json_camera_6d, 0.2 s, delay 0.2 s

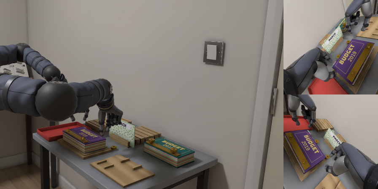R -141 140 1139, -15 95 29, 34 -22 91, 18, tips 14 24 124, 15 71 126, 6 43 74, -10 40 66, -21 39 59. L -274 103 1283, 3 99 10, -97 5 -22, 18, tips 15 -24 124, 15 -70 125, 7 -43 74, -10 -40 65, -21 -39 60. Base. Camera 482, 4 -98 -21
{"right": {"position": [-0.141, 0.140, 1.139], "rotation": [-0.928, -0.232, 0.292, 0.343, -0.223, 0.912], "gripper": 0.018, "thumb": [0.014, 0.024, 0.124], "index": [0.015, 0.071, 0.126], "middle": [0.006, 0.043, 0.074], "ring": [-0.010, 0.040, 0.066], "little": [-0.021, 0.039, 0.059]}, "left": {"position": [-0.274, 0.103, 1.283], "rotation": [0.223, 0.088, -0.971, -0.974, 0.048, -0.219], "gripper": 0.018, "thumb": [0.015, -0.024, 0.124], "index": [0.015, -0.070, 0.125], "middle": [0.007, -0.043, 0.074], "ring": [-0.010, -0.040, 0.065], "little": [-0.021, -0.039, 0.060]}, "base": [0.000, 0.000, 0.000]}

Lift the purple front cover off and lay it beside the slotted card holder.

{"right": {"position": [-0.158, 0.143, 1.110], "rotation": [-0.595, -0.383, 0.707, 0.788, -0.104, 0.607], "gripper": 0.018, "thumb": [0.015, 0.024, 0.124], "index": [0.015, 0.069, 0.125], "middle": [0.006, 0.043, 0.073], "ring": [-0.010, 0.040, 0.066], "little": [-0.021, 0.039, 0.060]}, "left": {"position": [-0.320, 0.097, 1.287], "rotation": [0.703, -0.020, -0.711, -0.704, 0.121, -0.699], "gripper": 0.018, "thumb": [0.015, -0.023, 0.124], "index": [0.015, -0.070, 0.125], "middle": [0.007, -0.043, 0.073], "ring": [-0.010, -0.041, 0.066], "little": [-0.021, -0.039, 0.059]}, "base": [0.000, 0.000, 0.000]}
